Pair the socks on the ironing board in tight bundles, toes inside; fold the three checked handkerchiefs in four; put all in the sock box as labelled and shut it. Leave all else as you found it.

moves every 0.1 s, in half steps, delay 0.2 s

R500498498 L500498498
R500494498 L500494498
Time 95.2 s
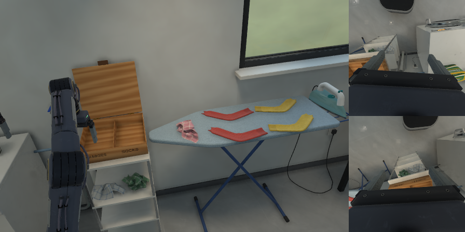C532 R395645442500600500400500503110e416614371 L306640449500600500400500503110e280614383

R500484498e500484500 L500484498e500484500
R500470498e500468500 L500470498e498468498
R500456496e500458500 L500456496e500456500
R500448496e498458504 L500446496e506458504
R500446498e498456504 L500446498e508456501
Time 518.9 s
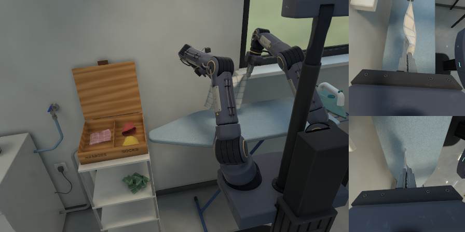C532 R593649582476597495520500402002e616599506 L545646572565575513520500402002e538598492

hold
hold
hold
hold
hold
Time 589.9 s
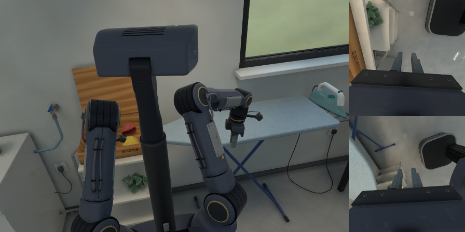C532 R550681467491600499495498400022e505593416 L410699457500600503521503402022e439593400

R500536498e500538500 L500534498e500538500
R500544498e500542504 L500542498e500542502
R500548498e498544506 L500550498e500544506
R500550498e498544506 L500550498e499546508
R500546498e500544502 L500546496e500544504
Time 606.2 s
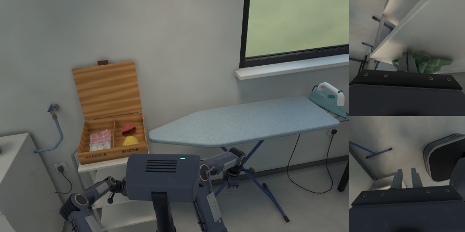C532 R550757467491600498495498400022e505669415 L413799513541579546426499567002e377714419

L501472466500482498500
L501470464500482498500
L503468462498482500500
L503470464498482500500
L507468465500480500500
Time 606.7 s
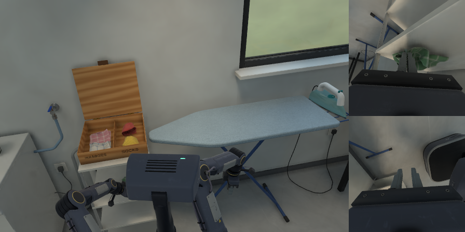C532 R550757467491600498495498400022e505669415 L413792505534579551417499556002e379699412

L507470467498480500500
L510468469498480500500
L510468471498482500500
L512466471498482500500
L512466473498482502500
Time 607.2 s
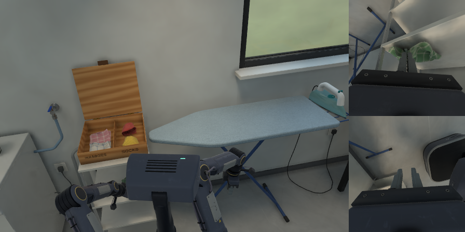C532 R550757467491600498495498400022e505669415 L415784496524580555408500540002e388684406

L512466475498482502500
L512466475498480500500
L512464475498480500500
L512464475498482502500
L512462477498482500500
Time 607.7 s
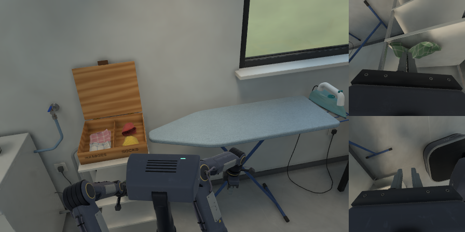C532 R550757467491600498495498400022e505669415 L418775489514581557403500524002e403672399

L512458477498482500500
L512458477496484500500
L512458479496484500500
L514456479498484500500
L515454481498484500500
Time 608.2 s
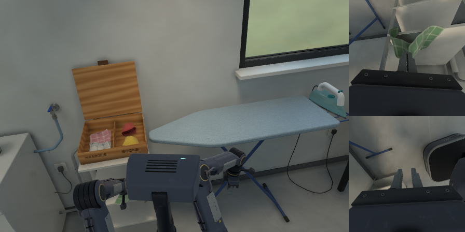C532 R550757467491600498495498400022e505669416 L421765483505582557400500509002e416665390

L515456481496484502500
L515452483496484500500
L515450483498484500500
L513454485498484500500
L509472489
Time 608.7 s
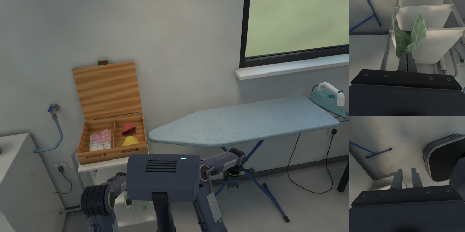C532 R550757467491600498495498400022e505669416 L425753478496584555400500494002e426660380

L502490496
hold
hold
hold
hold
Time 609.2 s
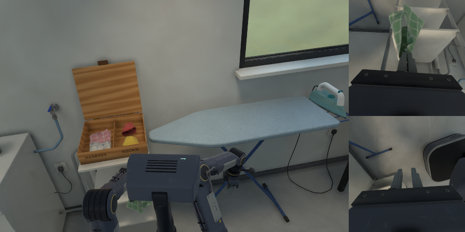C532 R550757467491600498495498400022e505669416 L427748477493584554401499488002e427660377

hold
L500500498500498500500
hold
hold
hold
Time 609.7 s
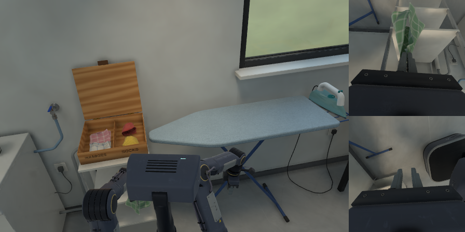C532 R550757467491600498495498400022e505669416 L427748477493584554401499488002e428660377

hold
hold
hold
hold
hold
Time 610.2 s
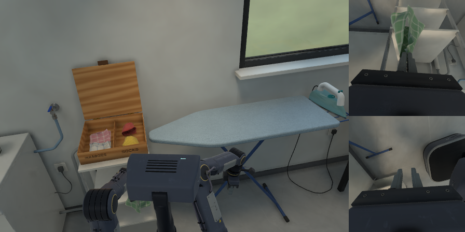C532 R550757467491600498495498400022e505669416 L427748477493584554401499488002e428660377

hold
hold
R500496498 L500494498
R500490498e500492500 L500488498e504492500
R500480498e500482502 L500480498e506482502
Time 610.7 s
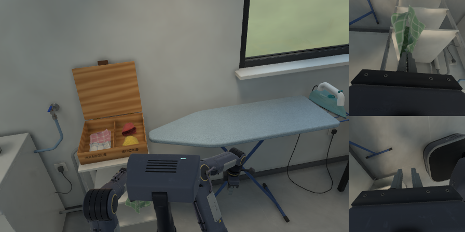C532 R550757467491600498495498400022e505669415 L427748477493584554401499488002e428660377

R500472498e500474502 L502474498e504472504
R500466498e500466502 L500468498e500466504
R500460498e500460502 L500460498e500460502
R500452500e500456500 L500452498e500456500
R500446500e500456498 L500444498e498456496
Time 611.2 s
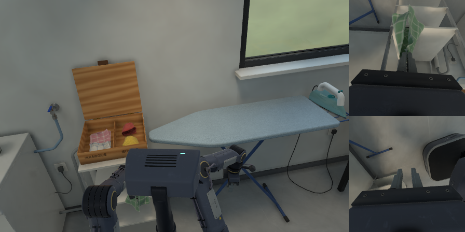C532 R550750467491600498495498400022e505661415 L427741477493584554401499488002e428652377

R500448498e500458498 L500448498e498458498
R500454498e500458500 L500454500e500458500
R500456498e500460500 L500456500e502460502
R500458498e500460502 L500458498e502460500
R498456498e500460500 L500456498e500458500
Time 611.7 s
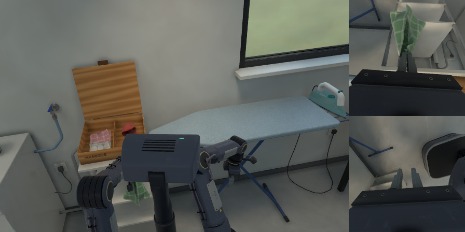C532 R551737467491600498495498400022e505650415 L427729477493584554401499488002e428641377

R498460498e500460502 L500460498e500460502
R500458498e500460502 L500456498e500458502
R500458498e500458502 L500458498e500458502
R500460498e500460502 L500460498e502460502
R500458498e500460502 L500460498e502460502
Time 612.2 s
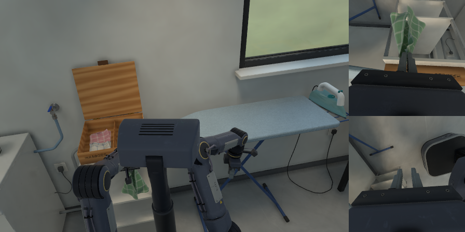C532 R550726467491600498495498400022e505639415 L427717477493584554401499488002e428629376

R500456498e500460502 L500456498e500460500
R500456498e500460502 L500456498e500458500
R500458498e500460502 L500458498e500458502
R500456498e500458502 L500456498e500458502
R500458498e500460502 L498458498e502460502
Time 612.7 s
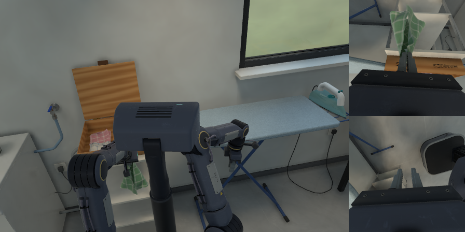C532 R550716467491600498495498400022e505630415 L427707477493584554401499488002e428621376

R500458498e500458502 L500456498e502458502
R500458498e500458502 L500458498e500458502
R500456498e500456502 L500456498e500456502
R500456498e500458502 L500456498e500458502
R500456498e500458502 L500456498e502458502
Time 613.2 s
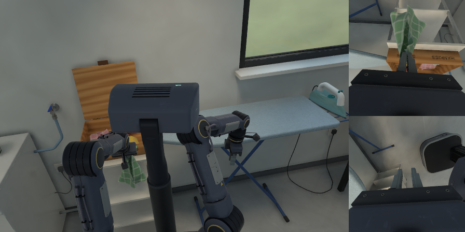C532 R550705467491600498495498400022e505619415 L427696477493584554401499488002e428609376

R500456498e500460500 L500456498e500460500
R500456498e500460500 L500456498e500460502
R500458498e500460502 L500458498e500460502
R500458498e500458502 L500458498e502458502
R500456498e500458502 L500456498e502456502
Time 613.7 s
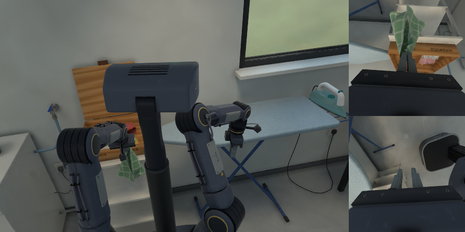C532 R550694467491600498495498400022e505608415 L427685477493584554401499488002e428598376

R500456498e500458502 L500456498e502458502
R500460498e500460502 L500460498e502460504
R498466498e500460504 L500466498e502460506
R500476498e500466506 L500476498e503466508
R500484498e500480504 L498484498e502480504
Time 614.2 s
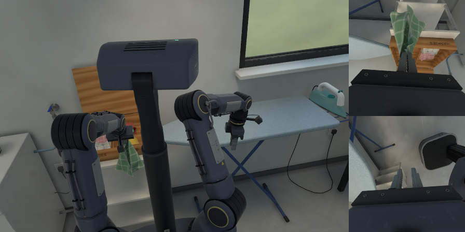C532 R551682467491600498495498400022e505594415 L427673477493584554401499488002e428585377

hold
L500496496
hold
hold
hold
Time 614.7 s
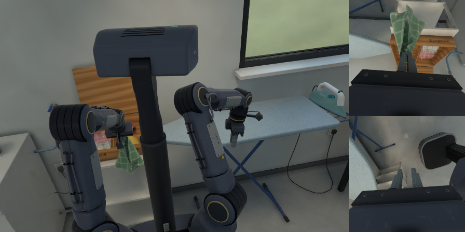C532 R550679467491600498495498400022e505592415 L427671477493584554401499488002e428582377

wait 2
R478504502501498512510 L502494498
R456510505500496526500 L504490498
R448514508500496532500 L506486496
R446514508500496532500 L506486496500498500500
R446516506500496532500 L506488498
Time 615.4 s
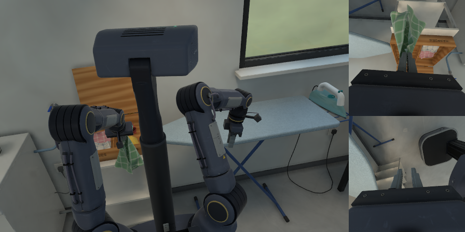C532 R545681468479598498497497400022e510591417 L427669477493584554401499488002e428582376

R446516506502494532500 L506488498
R446516506502494532500 L506488496502498500500
R446516506500496532500 L506488496
R446518506500496532500 L506488496500498500500
R448520506500496532500 L504488498
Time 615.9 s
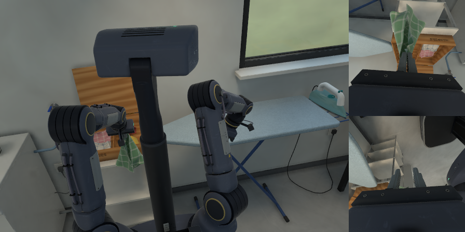C532 R532685470455589498502498400032e516592420 L429667477492584554401500486002e429582375

R448520504500496532500 L504490498500498500500
R448520504500496530500 L504490498
R448520502500496530500 L506488496500498500500
R448522502498496530500 L504488496
R450524502498496528500 L504490498500498500500
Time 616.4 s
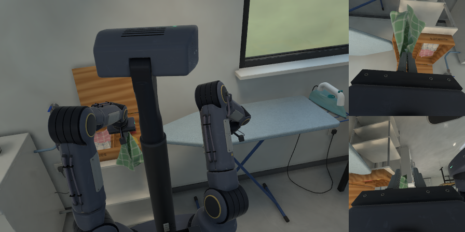C532 R518691472431572495506499400032e521597429 L430664476492584554401500485002e430582374

R450524504498496528500 L506490498
R448524502496498528500 L506490498500498500500
R448526502496498528500 L504490498502496500500
R448528500498496528500 L504490496
R446528500498496530500 L506490496500498500500
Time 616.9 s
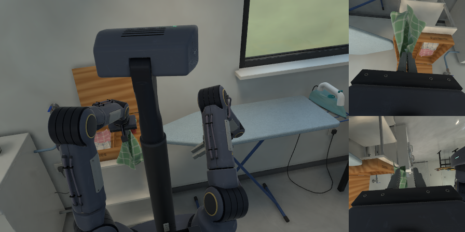C532 R503699474413549490510499401032e524609442 L432662476491584554401500483002e431581373

R448528500496496528500 L506490498
R448530500496496528500e495564542 L504492498500498500500
R448530500496498528500e493568539 L504490498
R448532500498498528500 L504490496500496500500
R448534500498496528500 L506490496
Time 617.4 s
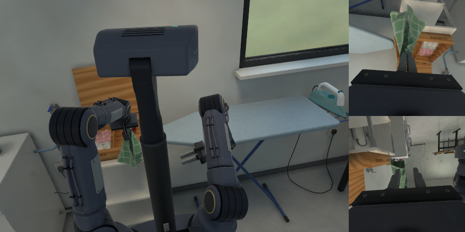C532 R490706474405527486514499401032e524622451 L433660476490584554402500482002e431581372

R454530500496498526500 L506492498500498500500
R472518496497498516500
R490506497500500506500
hold
hold
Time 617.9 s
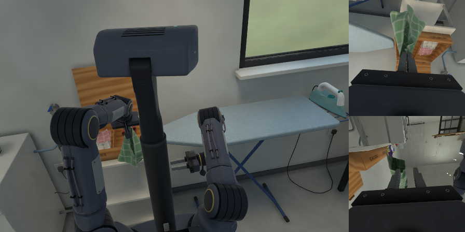C532 R478714475402503483517500402032e524639459 L434658476489584553402500480002e432581371

hold
hold
hold
hold
hold
hold
